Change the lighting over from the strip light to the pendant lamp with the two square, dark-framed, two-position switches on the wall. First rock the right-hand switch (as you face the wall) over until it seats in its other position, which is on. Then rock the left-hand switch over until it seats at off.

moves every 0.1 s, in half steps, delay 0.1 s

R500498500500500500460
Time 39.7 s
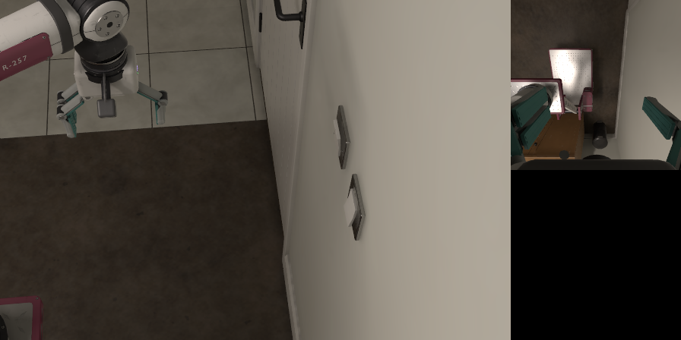C555 R452756449499600500599501511120e383701397

R512506498499500496460
R531518496497498490460
R554534492497496481460
R576550489496496471460
R589556489495496467460
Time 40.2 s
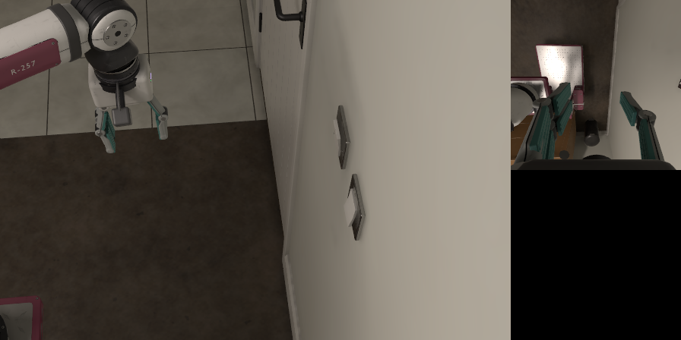C555 R461762447510599498599490512065e385701397

R591558487493496467460
R593558485493496467466
R593558487495496465500
R591558489495496465500
R593558489493494465500
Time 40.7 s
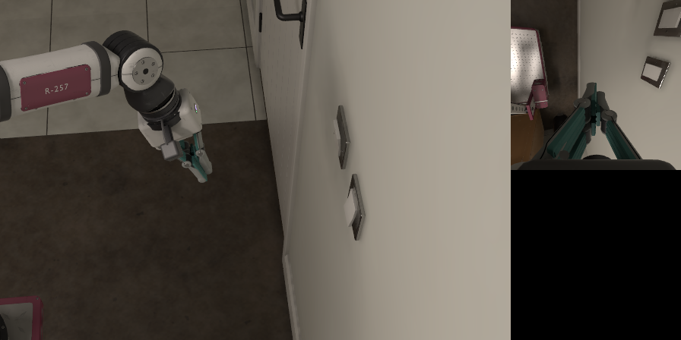C555 R486779443539592493591462517000e391702400

R593558489493494465500
R590558491495496465500
R581552496497496467500
R571546498496496471500e553518526
R554534502497496479500
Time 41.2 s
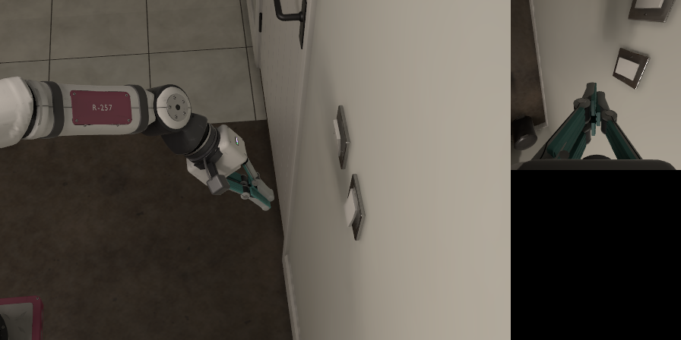C555 R510795441565575490575438524000e405705406

R538522501498496486500
R520512501499498490500
hold
R500498500
hold
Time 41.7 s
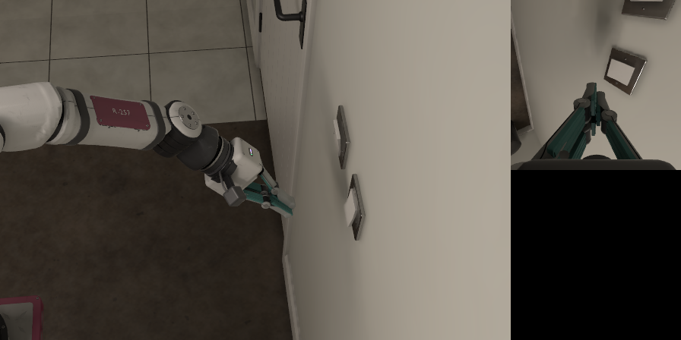C555 R518800441572569490569432526000e412708410

hold
hold
R498496498
R498494498
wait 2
R502502500
R526528504
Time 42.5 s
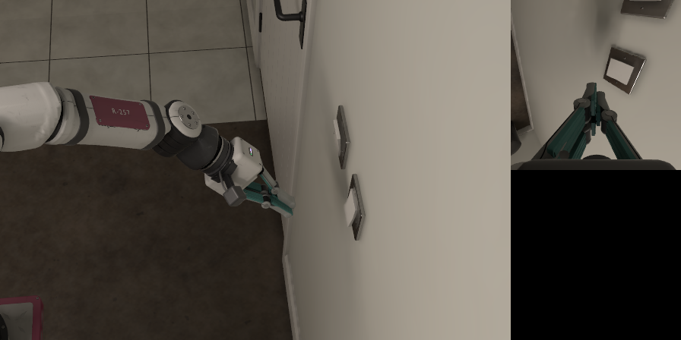C555 R518799441572569490569432526000e412707410

R554554506
R566558507
R565546509
R566528507498500498500
R562514507
